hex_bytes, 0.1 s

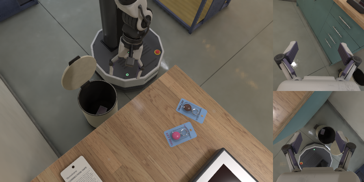R 0 663 368, -15 92 -37, -99 -14 5, 82. L 637 631 749, 13 32 -94, -94 -28 -22, 96. Camera 1593, 6 91 41, 100 -6 0

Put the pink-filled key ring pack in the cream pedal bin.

8F577B77984A80F7B7256800800800800800800000
